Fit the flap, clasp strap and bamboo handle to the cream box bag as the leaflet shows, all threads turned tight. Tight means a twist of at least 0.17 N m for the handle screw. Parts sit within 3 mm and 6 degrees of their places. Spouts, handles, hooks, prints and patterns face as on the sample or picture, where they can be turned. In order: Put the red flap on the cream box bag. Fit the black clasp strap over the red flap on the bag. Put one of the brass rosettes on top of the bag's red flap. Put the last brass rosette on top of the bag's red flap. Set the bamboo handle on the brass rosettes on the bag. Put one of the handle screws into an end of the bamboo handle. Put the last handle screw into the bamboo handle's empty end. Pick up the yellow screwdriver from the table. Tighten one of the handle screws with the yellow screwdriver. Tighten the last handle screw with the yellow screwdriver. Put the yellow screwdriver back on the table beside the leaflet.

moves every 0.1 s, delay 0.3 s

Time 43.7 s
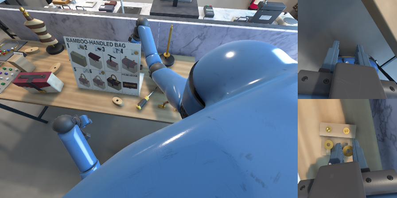C561 R465632431457589515522494597023e511606349 L397662296484594529582496557035e441648220 E461561

R517441509510501497500 L447484499500490501500
R515441508509501497500 L447483499500490501500
R513440508509501498500 L447482499500490501500
R509439507510501498500 L448480498501490501500
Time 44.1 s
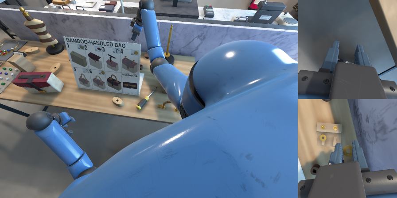C561 R473606435460587529523479595023e513599353 L374655296479594526572497569035e429644230 E461561

R503439505510501497500 L449479498501490501500
R495440502509501497500 L450477497501490501500
R486441499509501498500 L451475496501490501500
R474447495509500499500 L455476496501491501500
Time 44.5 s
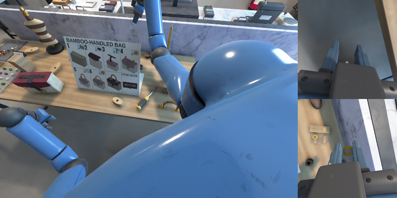C561 R477580438464583542523465591023e512587358 L351647296475594523561497579035e414637238 E461561

R463455491507499499500 L461478496502493501500
R453467487505499500500 L471483497502494501500
R447478484504499502500 L480489498501496500500
R444490482502498502500 L490495499
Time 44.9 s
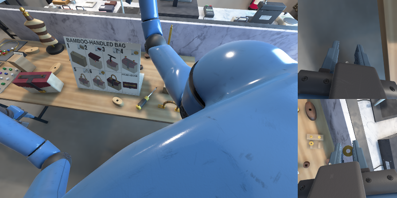C561 R467557436466579552522453586023e503573359 L331637294471593521550496586035e401627242 E461561

R443498480501497502500
R443506478500497502500 L501500500500500501500
R445512476498497502500
R448519474497497500500
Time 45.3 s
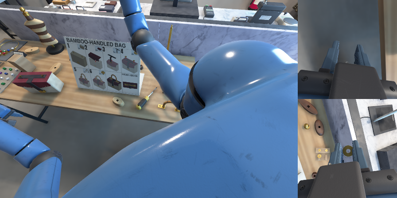C561 R442551428463576554521451584023e489569353 L326634294471593521547495588035e397624243 E461561

R451524473496497499500
R455529470494496497500
R461531465491496495500
R469525456486494492500
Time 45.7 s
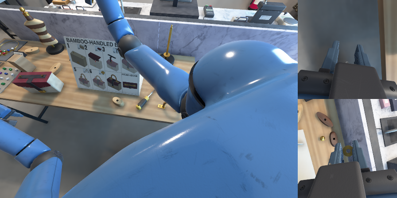C561 R419559417460578549518454587023e477570345 L326634294470593521547495588035e397624243 E461561

R473515448482492490500
R469507447483491493500
R463506450485493497500
R463514454488494500500
